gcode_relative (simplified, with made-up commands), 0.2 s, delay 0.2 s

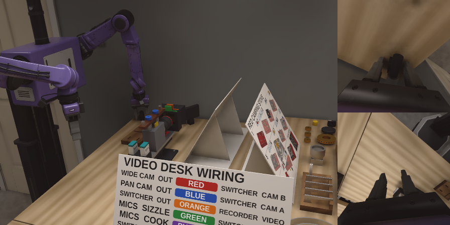R 430 -340 250, 0 -1 -100, -71 70 -1, 38. L 324 353 22, -6 15 -99, -91 -40 -1, 52. Base. Camera 1199 -1226 755, -38 85 -37, 92 38 -8

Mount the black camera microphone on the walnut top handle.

T2 G91 G1 X0.2 Y-0.1 Z0.7 A0.0 B0.0 C0.0 S18.1
